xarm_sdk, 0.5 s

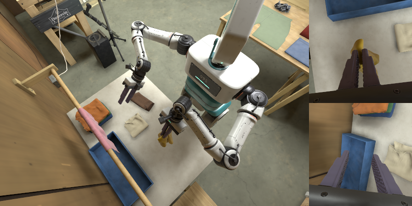R 522 -248 288, 71 4 -70, -70 -1 -71, 50. L 470 69 316, 37 1 -93, 1 -100 -1, 9. Base. Camera 611 214 1152, -24 -35 -91, -78 62 -4
right.set_servo_cartesian([522.0, -248.3, 288.3, -134.8, 1.0, -87.9])
right.set_gripper_position(329)
left.set_servo_cartesian([470.1, 68.5, 316.2, -179.3, -22.0, 0.3])
left.set_gripper_position(58)
base.move(0.0, 0.0, 0.0)

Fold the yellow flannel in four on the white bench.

right.set_servo_cartesian([512.6, -234.4, 270.4, -138.3, 13.7, -85.2])
left.set_servo_cartesian([474.7, 70.8, 317.0, -173.0, -21.5, -16.1])
left.set_gripper_position(31)
